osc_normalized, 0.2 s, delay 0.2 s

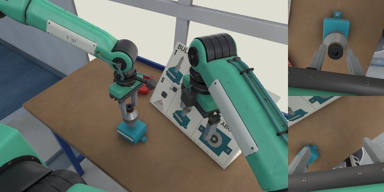R 407 -444 1061, 0 0 -100, -74 -67 0, 110. L 447 -217 982, -1 0 -100, -95 32 1, 42. Base. Camera 47 -446 1480, 66 28 -70, 37 -93 -2

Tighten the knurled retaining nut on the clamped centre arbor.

[0.000, 0.000, 0.000, 0.000, 0.000, 0.000, -1.00, 0.003, 0.004, 0.001, 0.001, 0.001, 0.005, 0.95, 0.000, 0.000, 0.000]
